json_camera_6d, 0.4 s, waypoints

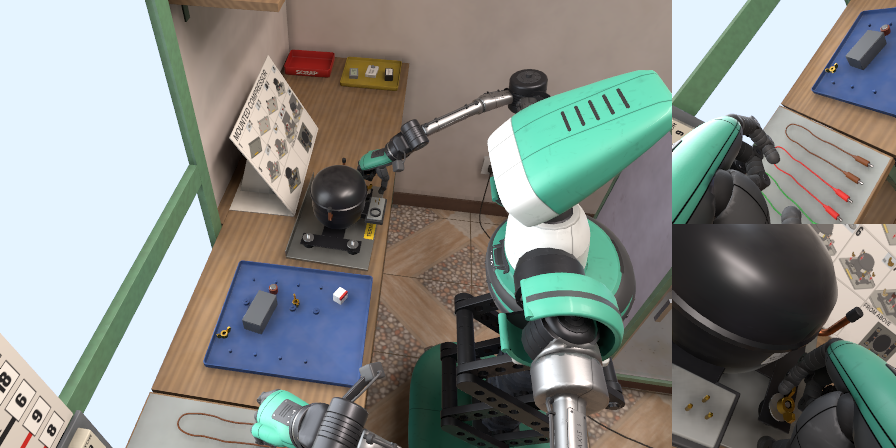R 98 -103 1451, 1 69 72, -96 -21 21, 28, tips 15 16 125, 17 74 125, 6 44 74, -10 40 66, -21 39 59. L -72 328 806, -1 68 73, 80 45 -40, 27, tips 16 -18 106, 17 -76 107, 6 -43 74, -10 -40 66, -21 -39 59. Base. Camera 1848, 0 -69 -73
{"right": {"position": [0.098, -0.103, 1.451], "rotation": [-0.290, 0.694, -0.659, -0.957, -0.205, 0.206], "gripper": 0.028, "thumb": [0.015, 0.016, 0.125], "index": [0.017, 0.074, 0.125], "middle": [0.006, 0.044, 0.074], "ring": [-0.010, 0.040, 0.066], "little": [-0.021, 0.039, 0.059]}, "left": {"position": [-0.072, 0.328, 0.806], "rotation": [0.601, -0.578, 0.551, 0.799, 0.447, -0.403], "gripper": 0.027, "thumb": [0.016, -0.018, 0.106], "index": [0.017, -0.076, 0.107], "middle": [0.006, -0.043, 0.074], "ring": [-0.010, -0.040, 0.066], "little": [-0.021, -0.039, 0.059]}, "base": [0.000, 0.000, 0.000]}

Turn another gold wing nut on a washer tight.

{"right": {"position": [0.116, -0.120, 1.468], "rotation": [-0.293, 0.694, -0.658, -0.956, -0.208, 0.206], "gripper": 0.031, "thumb": [0.015, 0.015, 0.125], "index": [0.014, 0.080, 0.125], "middle": [0.006, 0.044, 0.074], "ring": [-0.010, 0.040, 0.066], "little": [-0.021, 0.039, 0.059]}, "left": {"position": [-0.072, 0.328, 0.806], "rotation": [0.601, -0.578, 0.551, 0.799, 0.446, -0.403], "gripper": 0.027, "thumb": [0.016, -0.017, 0.107], "index": [0.017, -0.075, 0.107], "middle": [0.006, -0.043, 0.073], "ring": [-0.010, -0.040, 0.065], "little": [-0.020, -0.039, 0.059]}, "base": [0.000, 0.000, 0.000]}
